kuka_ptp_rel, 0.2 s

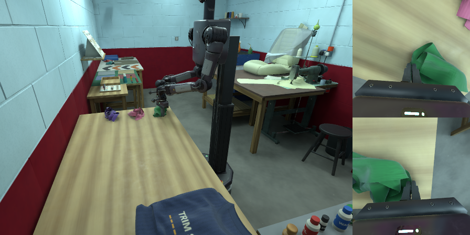R joints -13 4 0 92 -20 -78 12, 369 -227 814, 0 0 -100, 15 -99 0, 2. L joints 6 -6 -44 69 2 -78 69, 370 -64 814, 0 0 -100, 45 -89 0, 2. Torso joints 911. Base. Camera 511 1380 1463, -16 -89 -42, -99 17 0

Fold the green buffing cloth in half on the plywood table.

R: PTP_REL {A1 -0.31, A2 -0.62, A3 0.54, A4 1.57, A5 0.06, A6 -1.37, A7 0.41}
R: GRIP(0.0)
L: PTP_REL {A1 -0.49, A2 0.88, A3 -0.56, A4 2.47, A5 0.61, A6 -1.25, A7 0.35}
L: GRIP(0.0)
